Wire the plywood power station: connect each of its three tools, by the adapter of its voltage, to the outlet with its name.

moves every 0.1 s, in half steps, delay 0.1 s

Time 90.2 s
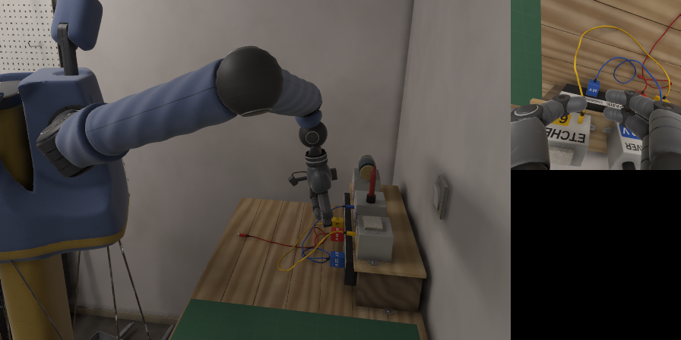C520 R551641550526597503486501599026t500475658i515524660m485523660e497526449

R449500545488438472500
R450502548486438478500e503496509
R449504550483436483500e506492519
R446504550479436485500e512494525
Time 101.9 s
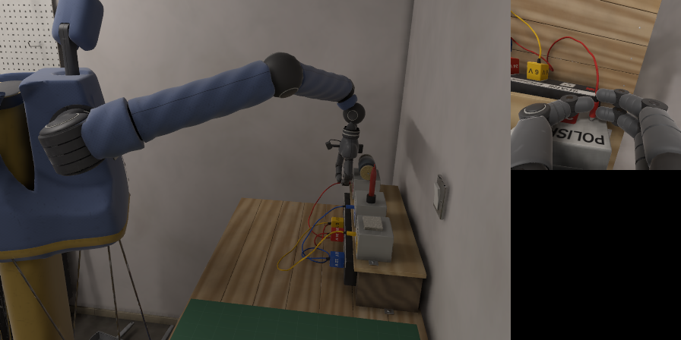C520 R585650642494600501504500600002t500486659i515510661m485511660e518540560

R514498497t500504498
R514498497i500495497m500496498
R508498498t500505497i500494497m500496498
Rt500506496
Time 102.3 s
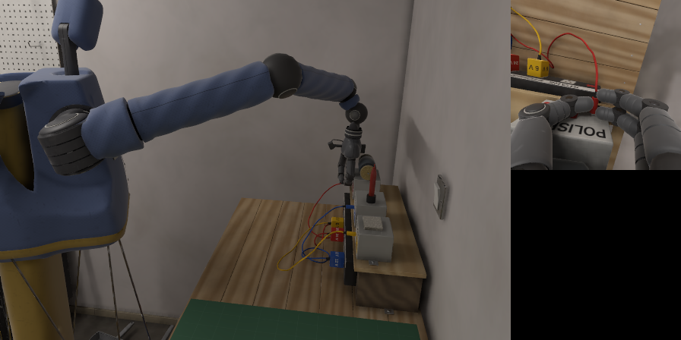C520 R587650642494600501504500600003t500485659i515510661m485510660e518540562

Rt500507496i500494496m500495498
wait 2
Rt500508495i500493496m500494497
hold
Rt500509494i500492495
hold
Rt500510494i500491495m500493496
R507496497
R509496497t500511493m500492496
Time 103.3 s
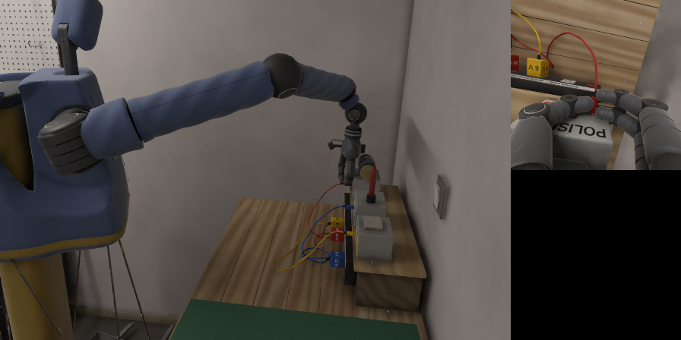C520 R587650642495600500505500600003t500485660i515510661m485510660e518540562

R512496496i500490494
hold
Rt500513492i500489494m500491495
hold
hold
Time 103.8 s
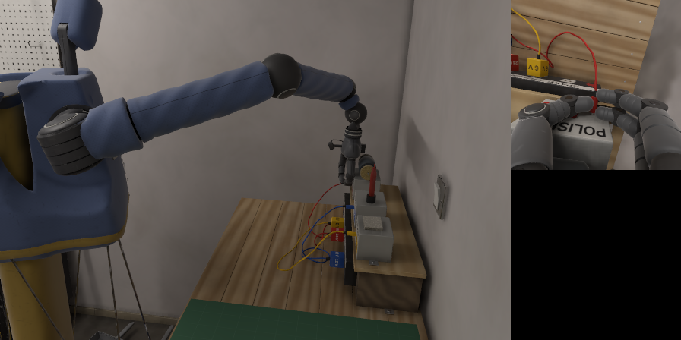C520 R587650642495600501505500600002t500485660i515510661m485510660e518541562

Rt500514491i500488493m500490494
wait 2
Rt500515490i500487492m500489493
hold
R509496497t500516489m500488493
R504498498
R498498499t500511493i500491494m500492495
Rt500503499i500498499m500498499
Rt500499500i500501500m500501500
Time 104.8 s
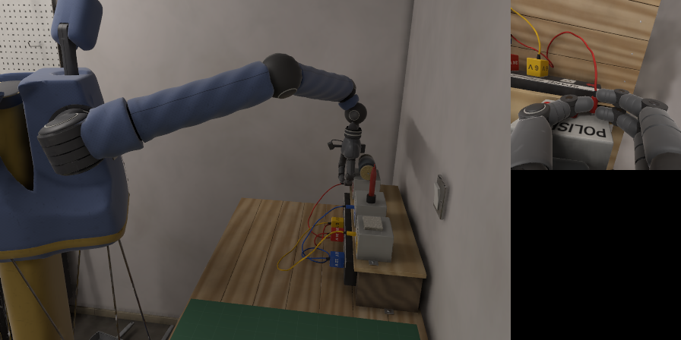C520 R587650642495600500505500600002t500485660i515510661m485510660e518540561

Rt500497500i500503500m500503500
Rt500496500i500504500m500504500
Rt500494500i500507500m500507500
R499498497501498503500t500491499i500509499m500511500
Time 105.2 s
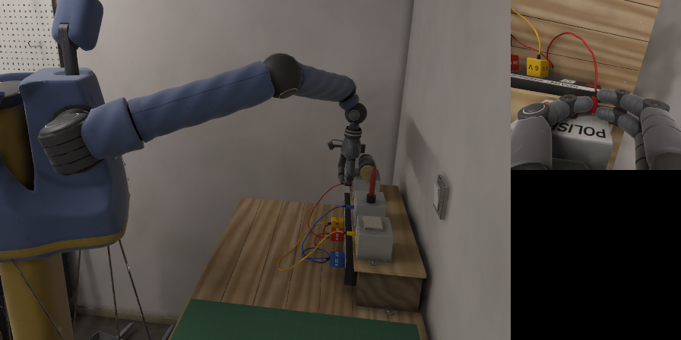C520 R587650642495600500505500600007t500483659i515513661m485512660e518540561

R499496497t500491499m500511500
Rt500492499m500509500
Rm500501500
R498496496500500500500t500497500m500498500
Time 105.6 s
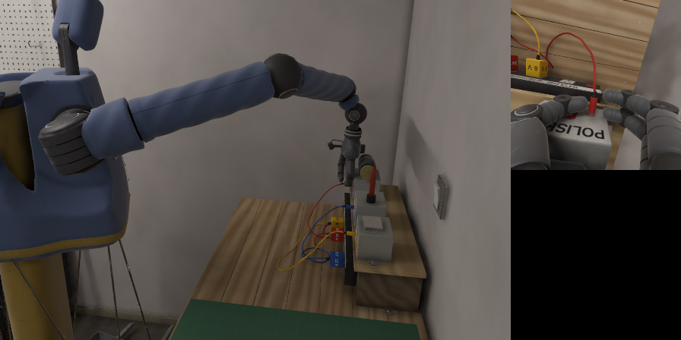C520 R587650643494600500505500600025t500475658i515520660m485524660e518540561

R493500495499506487500
R487504498497512476500t500500501m500498500
R482504502496516471500t500501500m500500501
R482502505497514473500t500506499i500497499m500498499e500486483
